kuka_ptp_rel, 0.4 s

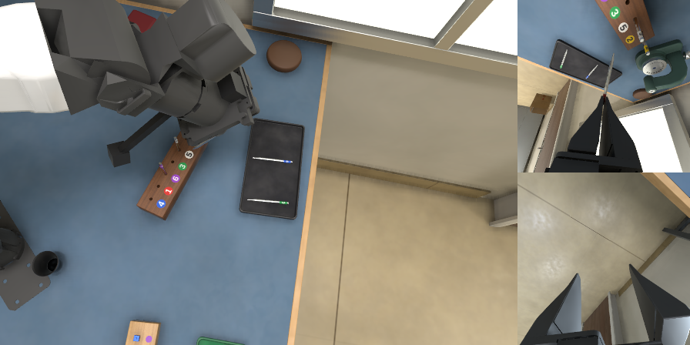R joints -1 24 76 79 89 5, 399 -296 879, 2 2 -100, 11 99 2, 75. L joints 16 4 98 45 91 -7, 432 202 902, 52 -12 -85, 37 93 9, 3. Camera 310 12 1372, 26 20 -94, 77 -63 8

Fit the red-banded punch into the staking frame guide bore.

L: PTP_REL {A1 -8.84, A2 -8.09, A3 7.75, A4 -15.29, A5 -5.53, A6 -2.46}
L: GRIP(0.0)
